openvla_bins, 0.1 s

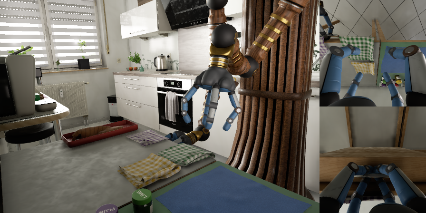R -4 213 981, -79 25 -55, 34 -58 -75, 0, tips 0 -11 174, 9 0 173, 2 9 174, -8 -1 174. L 156 50 716, -19 98 3, 97 19 -13, 104, tips 0 62 179, 62 0 179, 0 -62 179, -62 0 179. Base. Camera 1100, -5 -97 -22

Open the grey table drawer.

128 128 128 128 128 128 14 128 118 134 139 128 137 128 139 137 117 128 137 128 128 128 128 128 128 136 128 128 128 128 128 128 128 128 128 128 128 128 128 128 128
